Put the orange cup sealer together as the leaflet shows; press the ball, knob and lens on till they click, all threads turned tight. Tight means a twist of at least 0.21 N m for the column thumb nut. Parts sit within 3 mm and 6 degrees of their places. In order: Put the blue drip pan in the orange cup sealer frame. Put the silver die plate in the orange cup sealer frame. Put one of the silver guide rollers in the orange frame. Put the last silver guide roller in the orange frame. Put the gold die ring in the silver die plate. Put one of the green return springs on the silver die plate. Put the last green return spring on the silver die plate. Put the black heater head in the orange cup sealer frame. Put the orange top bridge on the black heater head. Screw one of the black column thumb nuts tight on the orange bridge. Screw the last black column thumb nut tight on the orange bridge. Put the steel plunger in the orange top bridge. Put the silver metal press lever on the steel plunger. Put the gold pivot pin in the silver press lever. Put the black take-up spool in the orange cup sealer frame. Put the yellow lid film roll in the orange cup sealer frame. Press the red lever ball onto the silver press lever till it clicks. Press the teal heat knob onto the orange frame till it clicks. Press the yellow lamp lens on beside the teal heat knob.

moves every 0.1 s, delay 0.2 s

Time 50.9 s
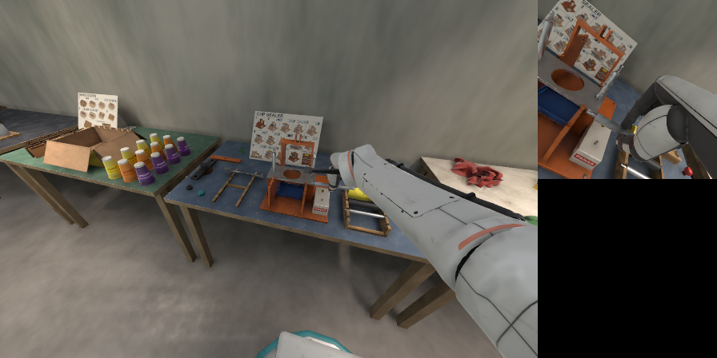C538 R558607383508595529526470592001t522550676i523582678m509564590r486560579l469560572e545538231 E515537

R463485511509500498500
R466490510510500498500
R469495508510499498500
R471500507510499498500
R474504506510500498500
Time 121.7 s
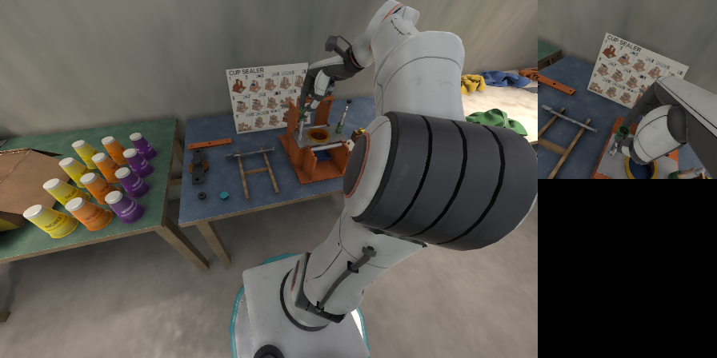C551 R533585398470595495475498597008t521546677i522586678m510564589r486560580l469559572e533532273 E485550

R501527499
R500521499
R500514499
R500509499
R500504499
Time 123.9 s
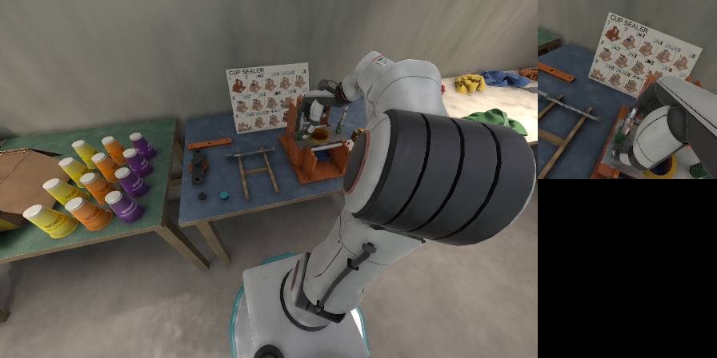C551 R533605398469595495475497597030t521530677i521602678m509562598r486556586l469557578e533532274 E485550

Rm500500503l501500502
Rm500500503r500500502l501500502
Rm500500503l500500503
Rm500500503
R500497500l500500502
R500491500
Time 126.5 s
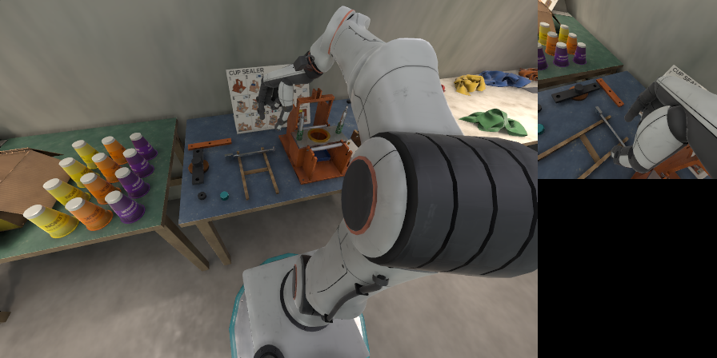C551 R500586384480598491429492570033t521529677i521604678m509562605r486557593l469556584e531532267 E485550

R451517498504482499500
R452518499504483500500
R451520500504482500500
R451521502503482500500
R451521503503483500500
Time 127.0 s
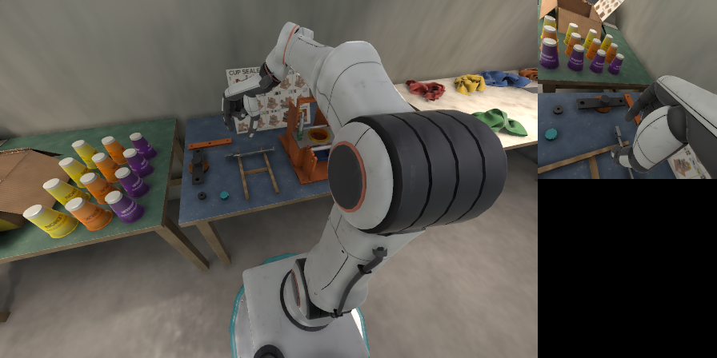C551 R473595382487599492409492541033t521529677i521604678m509562605r486557593l469556584e530532276 E485550

R452521504504483500500
R451522505504483499500
R452522506504483499500
R453521507504483500500
R456520507504484500500
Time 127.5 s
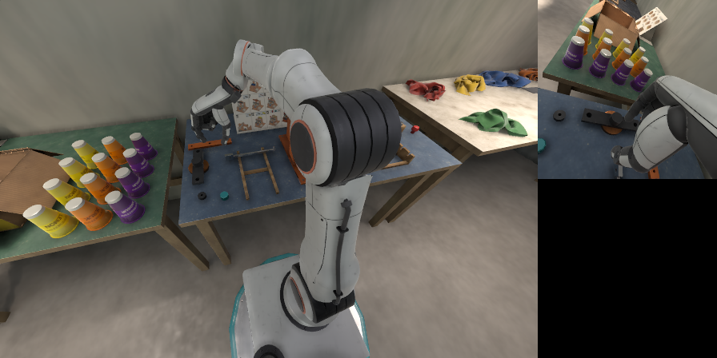C551 R447607384494600494400494508033t521529677i521604678m509562605r486557593l469556584e521536294 E485550

R465519506503486500500
R476520504502488500500
R487520502502492501500
R496519501
R500514500
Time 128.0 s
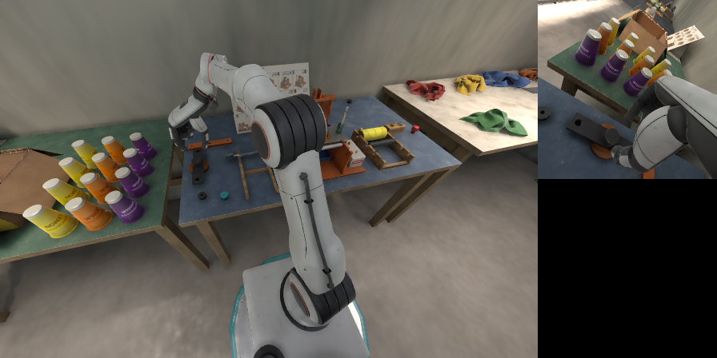C551 R426618387498600498402498479033t521529677i521604678m509562605r486557593l469556584e508546310 E485550

R501507500
hold
hold
hold
hold
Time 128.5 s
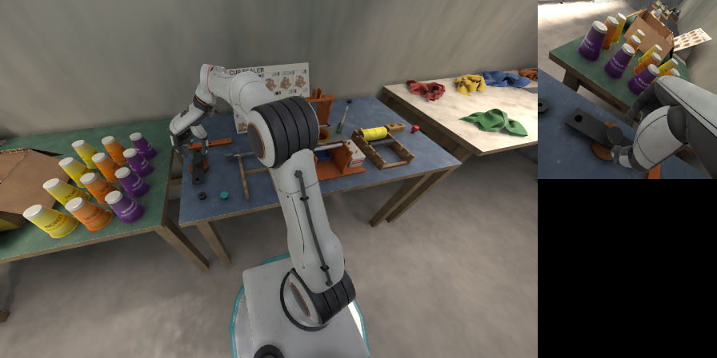C551 R424625387497600499403497476033t521529677i521604678m509562605r486557593l469556584e507547311 E485550

R500505499
R499511499
R499515499
R499516499
R499514498
R499511498
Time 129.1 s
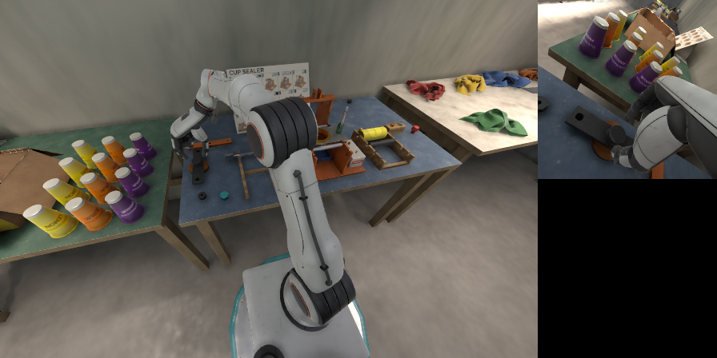C551 R424629387497600499403497476033t521529677i521604678m509562605r486557593l469556584e507548312 E485550

R500508498
R501506499
R501502499
hold
hold
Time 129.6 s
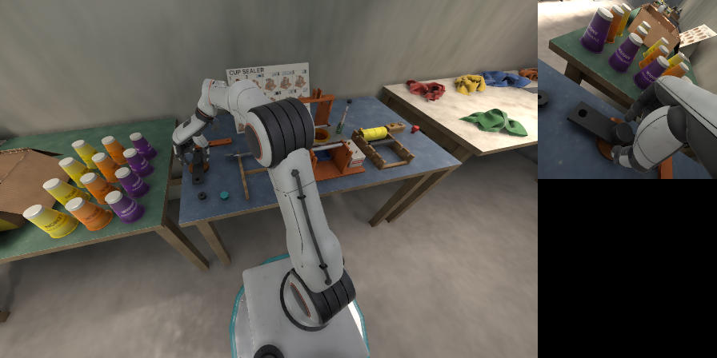C551 R423635387497600499403497476033t521529677i521604678m509562605r486557593l469556584e506549313 E485550

R501499500t501504500i500495500
Rt501507500i500493500
Ri500493500
Rt500506500i500493500
Rt500505500i500493500
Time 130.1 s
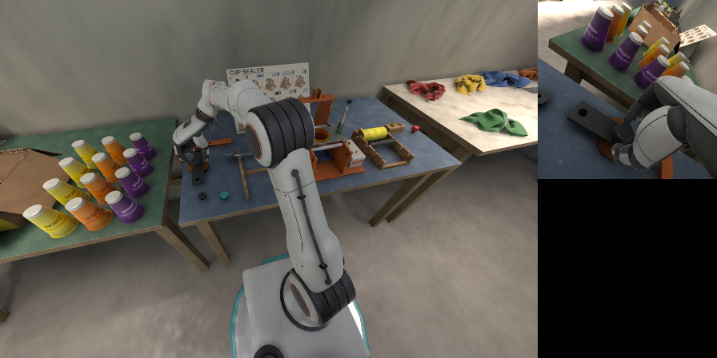C551 R423636387497600499403497476025t522534677i522599679m509562605r486557593l469556584e506549313 E485550

Rt500505499i500493499
Rt500506498i501492498
Rt501517495i502482494m500500496r500501497l501500497
Rt502528491i504471490r500500496l501501496
Rt503531490i505469489m500500495r500500496
Rm500500495r500500496l501501497
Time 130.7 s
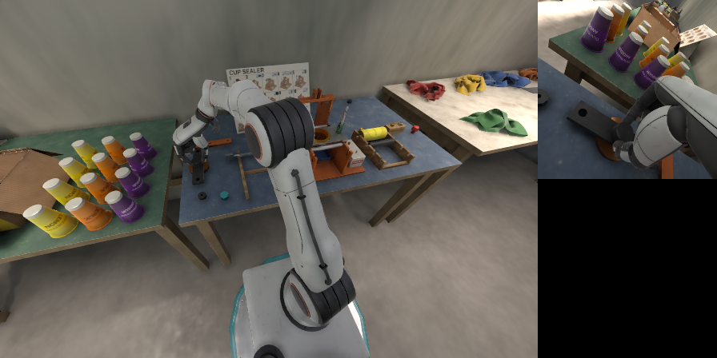C551 R423636387497600499403497476018t522538676i521593678m509562603r486557592l470556582e506549313 E485550

Rr500500496l501501497
Rt502530491m500500496r500501496l500501497
R501498499500499500500m500500496r500501496l500501497
hold
R501496499m500500496r499501496l500501497
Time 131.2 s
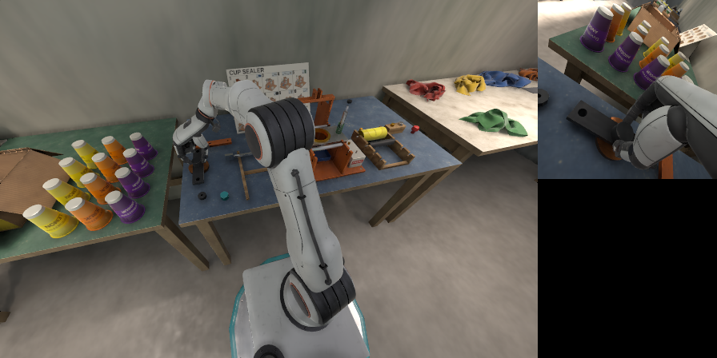C551 R423636387497600499403497476017t522539676i522593678m509562596r486558585l470558577e506549313 E485550

R501492499
R501485500m500501497r500501497l500501497
R501480500500501500500m500502498r500502498
R504479499500503500500
R508480499500504500500
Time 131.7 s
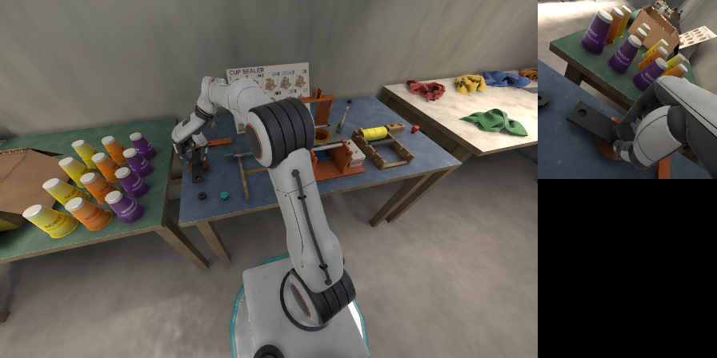C551 R423632387497600499403497476018t521539676i522593678m509563590r486559580l469560573e506548312 E485550

R514481499500505500500
R519481499500507500500
R523478500500508500500
R527475500500509500500
R532470499500511499500
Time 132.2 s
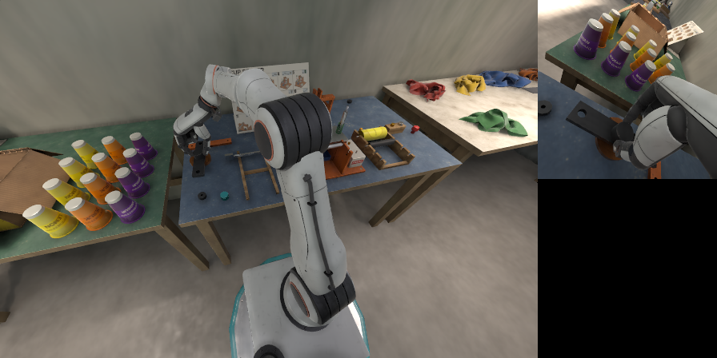C551 R429623387497600500401497486018t521539676i522593678m509564590r486560579l469560572e510544307 E485550

R536466499500513499500
R539464499500515500500
R540464500500516500500
R541463500500516499500
R542463500500517499500t504530490m500500499r499501500
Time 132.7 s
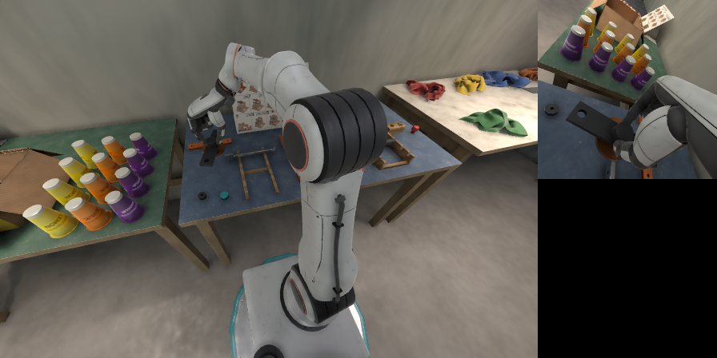C551 R448607387496600500401496510018t521539676i522593678m509564590r486560579l469560572e521536294 E485550

R542464501500517499500
R542464501500518499500
R543465501500518498500
R544465502500518498500
R543468503500518499500
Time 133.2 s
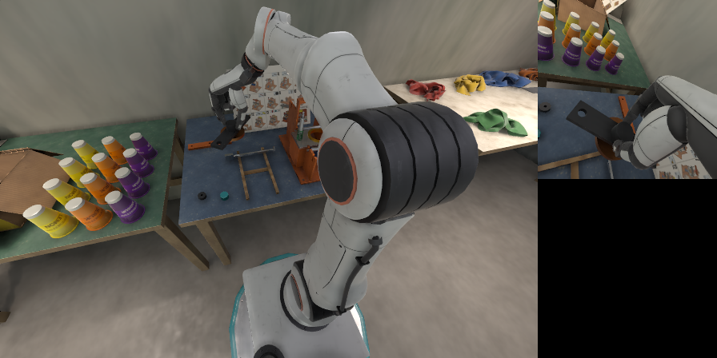C551 R473586388497600502411496545018t522539676i522593678m509564589r485561580l469560572e529532275 E485550

R544470504500518499500
R546471504500518499500
R547473505500518499500
R549477507500519498500
R550481508499518498500
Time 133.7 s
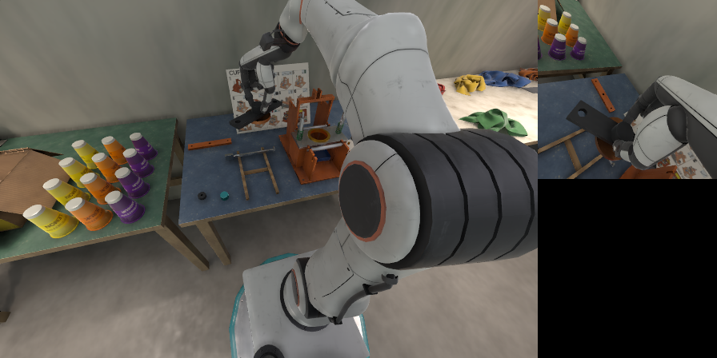C551 R497571390497600503431496573018t522539676i522593678m509564589r485561580l469560572e531531267 E485550

R551484509500517498500
R551488510500516499500
R552493510500515499500
R552497512500514498500
R547499511500511498500
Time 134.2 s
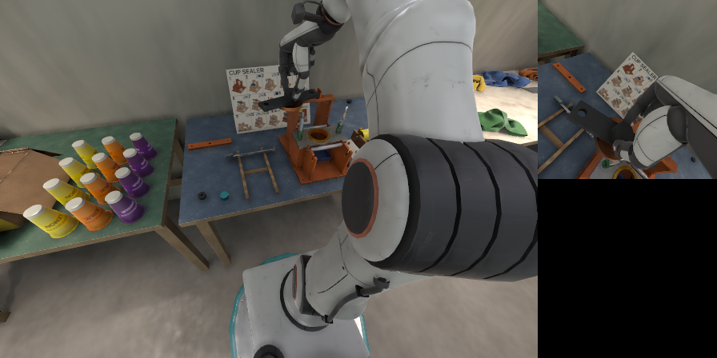C551 R525564395497600503458496591018t522539676i522593678m509564589r485561580l469560572e531531267 E485550

R542501510500508498500
R537503509500506499500
R530504508500505499500
R525503507501504499500
R521503505
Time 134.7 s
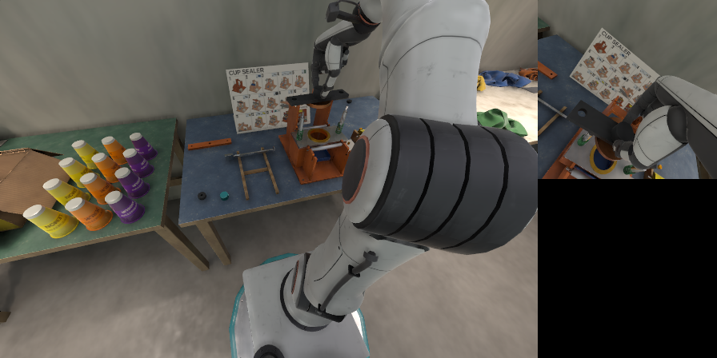C551 R545566399498600502472497596018t522539676i522593678m509564589r485561580l469560572e532532272 E485550

R515507504500501499500
R508511503500501499500
R502513502
R500510501
R500505500
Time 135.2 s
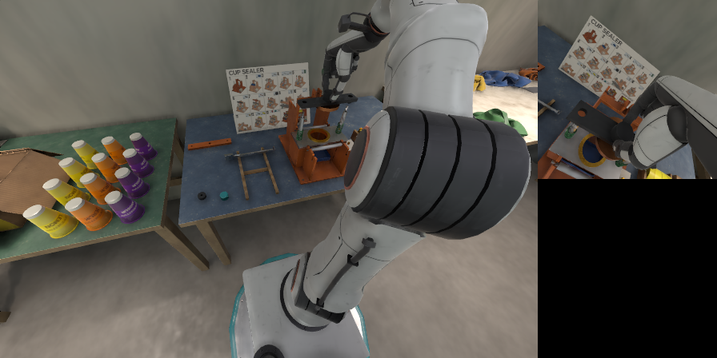C551 R553571402499600503475497597018t522539676i522593678m509564589r485561580l469560572e534532275 E485550

R500500499
hold
hold
hold
R500500499
R501502499500501500500
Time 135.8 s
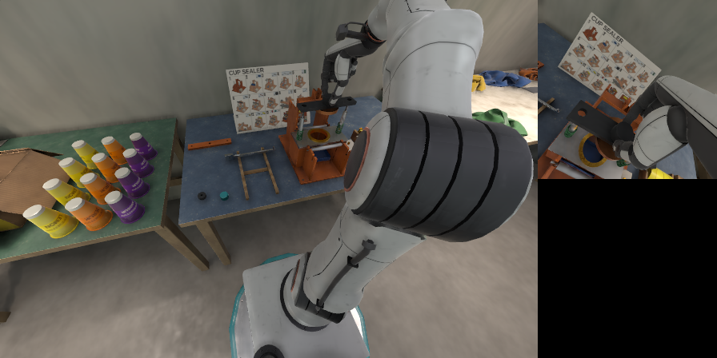C551 R553573403499600503475497597018t522539676i522593678m509564589r485561580l469560572e534532274 E485550

R501503499
R501503499
R500503500
R500502500
R500503499
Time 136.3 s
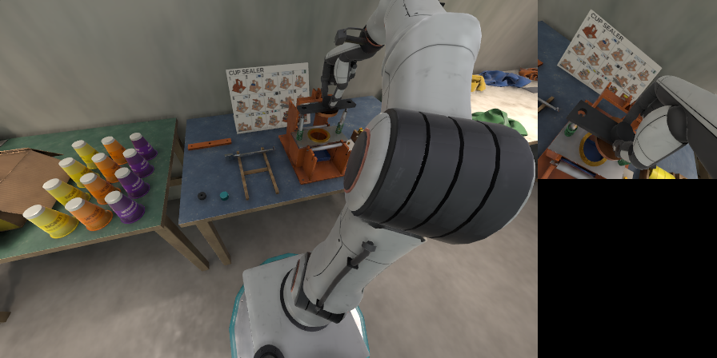C551 R554576403499600503476497597018t522539676i522593678m509564589r485561580l469560572e533532274 E485550

R500503499501501500500
R500503499
R500502499
R500503499
R500503499
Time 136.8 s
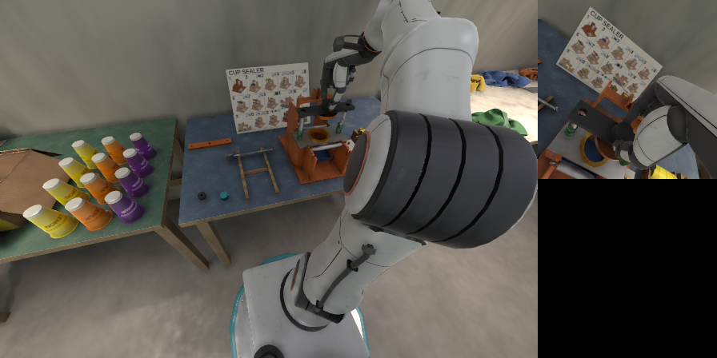C551 R554579403499600504477496597018t522539676i522593678m509564589r485561580l469560572e533532273 E485550

R500503499
R500502499
R500503499
R500503499
R500503499
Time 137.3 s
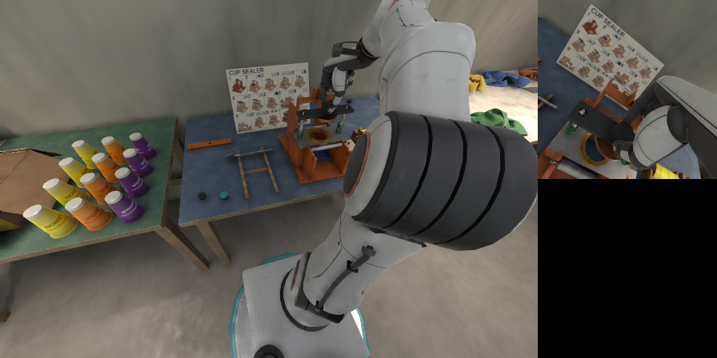C551 R554582403499600504477496597018t522539676i522593678m509564589r485561580l469560572e533532273 E485550

R500502499
hold
R500499499
hold
hold
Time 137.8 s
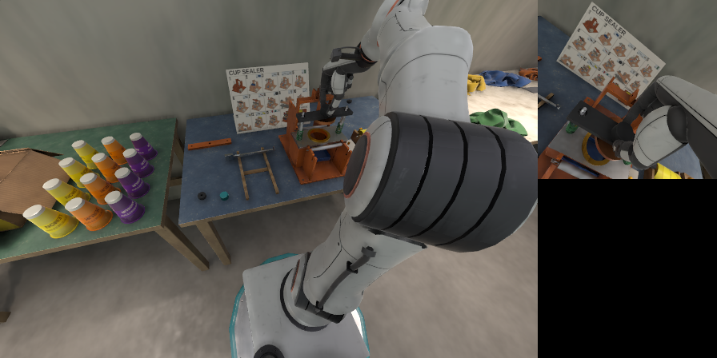C551 R554584403499600504477496597018t522539676i522593678m509564589r485561580l469560572e533532272 E485550

R500506499500500501500
R500514499
R500518499
R500515499500499500500
R499511499
R500509499
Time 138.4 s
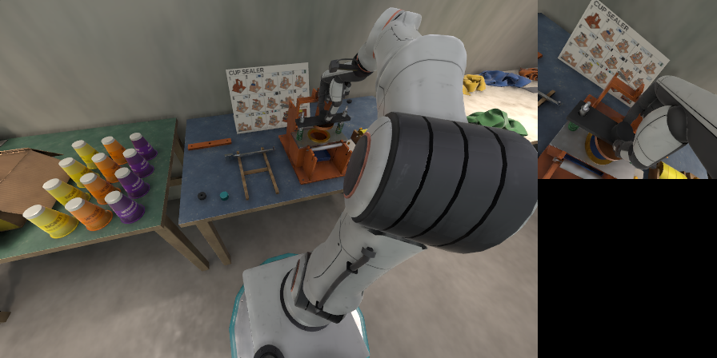C551 R554590403498600504476496597018t522539676i522593678m509564589r485561580l469560572e533532272 E485550

R500506499
R500504499
hold
hold
hold
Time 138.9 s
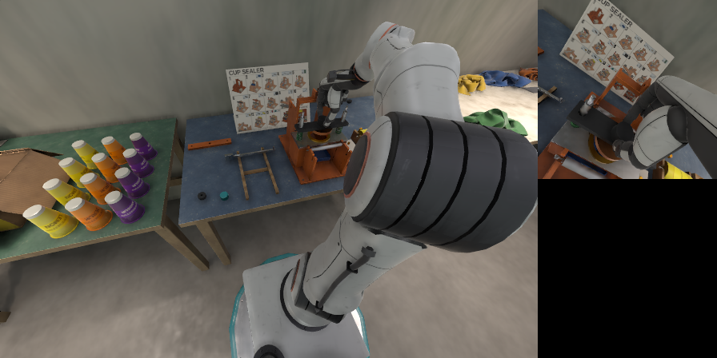C551 R554595403498600503476496597018t522539676i522593678m509564589r485561580l469560572e533532272 E485550

R500498499
R500499499t502523494i503476493
Rt501508498i501492498
Rt500499500i500501500
R500499499t500499500i500501500
Rt500499500i500501500
Rt500498500i500501500
Rt500495500i500505500m500499503r500499502l500499502
Rt500493500i500508499m500499508r501496505
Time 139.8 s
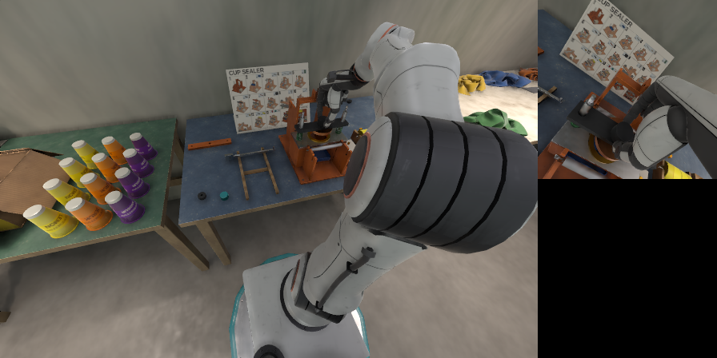C551 R554595403498600504476496597023t522536676i522596678m509564589r485561580l469560572e533532272 E485550

Ri500506500m500499508r500498508l501497507
Rt500498500m499500509r500499506l502496506
R500499499t499500500m499499508r500500503l501498507
R500494499t499500500m500499506r500500503l501499505
R500488499m500500503r500501504l500501504
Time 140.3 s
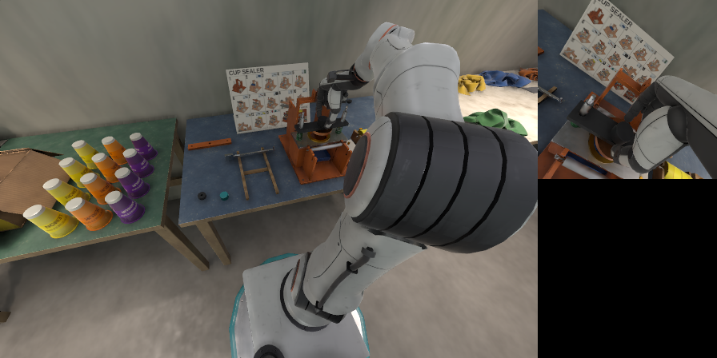C551 R554595403498600504476496597032t522530676i522604678m509563600r486557588l470555579e533532272 E485550

R500482499m500500502r500500503l500500502
R501478498r500500503
R503471491r500499502
R504467484
R504470482l501500500
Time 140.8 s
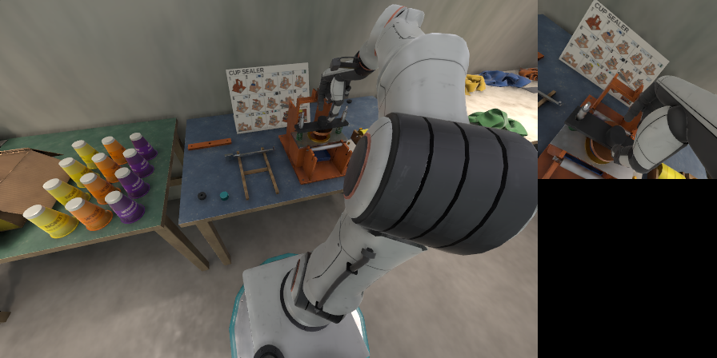C551 R554587402498600504476496597031t521530676i522604678m509562605r486557593l469555584e533532272 E485550

R503476486
R502487492
hold
hold
hold
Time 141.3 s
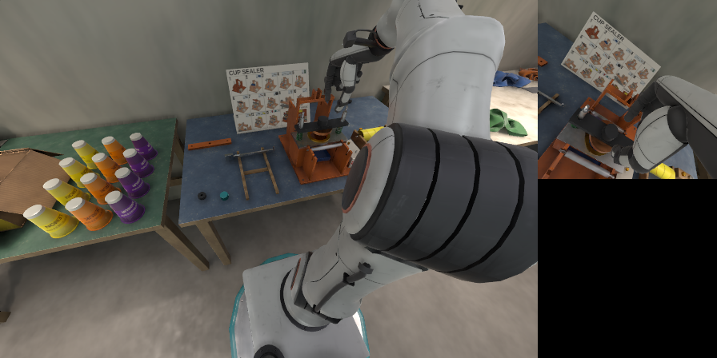C551 R556574395499600504476496597031t521530676i522604678m509562605r486557593l470555584e531532268 E485550

hold
hold
R499500500
hold
hold
hold
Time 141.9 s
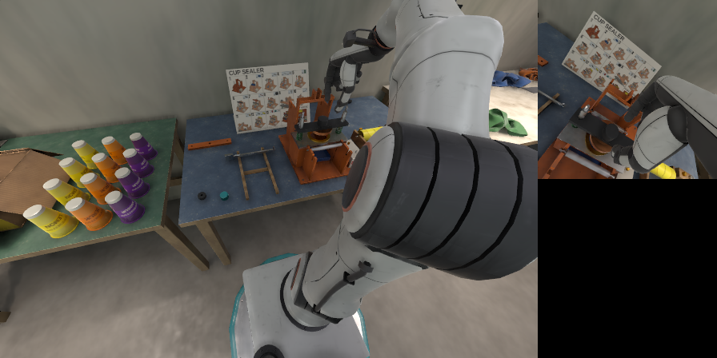C551 R555575395498600504476496597031t521530676i522604678m509562605r486557594l470555584e531532268 E485550

Rt500499500i499501500
Rt500489502i499513502
Rt500475503i499526502
Rt500463500i500537498
Rt501472498
Rt501481496i501516496
hold
